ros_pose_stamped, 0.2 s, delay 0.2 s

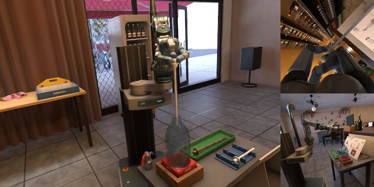R 656 7 460, 96 -24 -18, 24 97 1, 8, tips 0 -14 157, -12 0 135, 0 14 157, 23 0 98. Camera 1227 -229 523, -95 18 -27, 21 97 -9
pose: {position: {x: 0.6563, y: 0.0070, z: 0.4602}, orientation: {x: 0.099, y: 0.761, z: -0.074, w: 0.637}}
gripper: {position: 0.0085}
thumb: {thumb_x: 0.0000, thumb_y: -0.0138, thumb_z: 0.1570}
index: {index_x: -0.0117, index_y: 0.0000, index_z: 0.1353}
middle: {middle_x: 0.0000, middle_y: 0.0137, middle_z: 0.1574}
ring: {ring_x: 0.0232, ring_y: 0.0000, ring_z: 0.0982}

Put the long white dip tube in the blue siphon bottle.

pose: {position: {x: 0.6564, y: 0.0071, z: 0.3680}, orientation: {x: 0.099, y: 0.761, z: -0.074, w: 0.637}}
gripper: {position: 0.0000}
thumb: {thumb_x: 0.0000, thumb_y: -0.0095, thumb_z: 0.1549}
index: {index_x: -0.0141, index_y: 0.0000, index_z: 0.1339}
middle: {middle_x: 0.0000, middle_y: 0.0070, middle_z: 0.1540}
ring: {ring_x: 0.0239, ring_y: 0.0000, ring_z: 0.0982}
